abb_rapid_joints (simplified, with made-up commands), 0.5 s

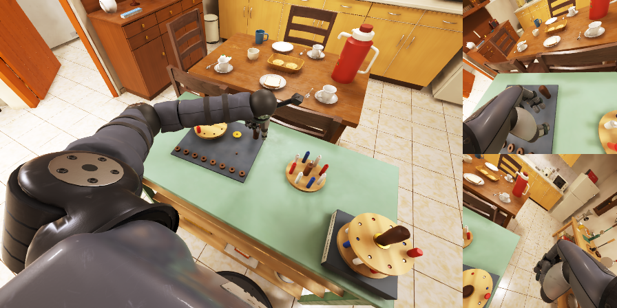R joints -25 131 31 114 94 -49 53, 530 -275 405, 0 0 -100, 100 0 0, 0, tips 21 44 80, 18 48 125, 6 44 75, -10 40 66, -23 39 60. L joints 49 48 -57 105 33 -92 98, 565 271 154, 6 -19 -98, -65 -75 11, 28, tips 15 -26 125, 24 -69 126, 6 -68 125, -10 -40 66, -21 -39 60. Torso joints 829. Base. Head 39 52. Camera 108 47 673, 47 38 -79, 63 -78 0
T_ROB_R: MoveAbsJ [-24.7,131.0,30.7,113.5,94.3,-49.4,53.1], v10, fine, tool0;
T_ROB_R: g_MoveTo 0.0;
T_ROB_R: Set_thumb [21.2,44.1,80.2];
T_ROB_R: Set_index [17.6,47.6,124.5];
T_ROB_R: Set_middle [6.2,43.6,74.7];
T_ROB_R: Set_ring [-10.1,40.2,66.4];
T_ROB_R: Set_little [-22.6,39.2,59.8];
T_ROB_L: MoveAbsJ [49.5,47.7,-57.4,105.3,33.1,-92.0,98.4], v10, fine, tool0;
T_ROB_L: g_MoveTo 27.8;
T_ROB_L: Set_thumb [15.0,-25.5,124.6];
T_ROB_L: Set_index [23.8,-68.5,125.8];
T_ROB_L: Set_middle [6.3,-68.1,125.1];
T_ROB_L: Set_ring [-9.9,-40.1,66.1];
T_ROB_L: Set_little [-21.5,-39.0,59.9];
Set_torso [829.3];
Set_base [0.0,0.0,0.0];
Set_head [38.8,52.4];

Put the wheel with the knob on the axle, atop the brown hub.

T_ROB_R: MoveAbsJ [-24.6,131.0,30.7,113.5,94.4,-49.5,53.1], v10, fine, tool0;
T_ROB_R: Set_thumb [20.9,43.8,80.4];
T_ROB_R: Set_index [17.3,48.0,124.1];
T_ROB_R: Set_middle [6.4,43.0,74.8];
T_ROB_R: Set_ring [-10.2,40.6,66.9];
T_ROB_R: Set_little [-22.3,38.3,60.5];
T_ROB_L: MoveAbsJ [47.6,50.9,-53.4,103.4,35.7,-99.5,112.7], v150, fine, tool0;
T_ROB_L: g_MoveTo 28.1;
T_ROB_L: Set_thumb [15.1,-25.1,123.9];
T_ROB_L: Set_index [23.8,-68.9,125.6];
T_ROB_L: Set_middle [6.3,-68.3,125.9];
T_ROB_L: Set_ring [-9.9,-40.3,65.6];
T_ROB_L: Set_little [-20.9,-39.1,59.4];
Set_base [0.1,0.0,0.0];
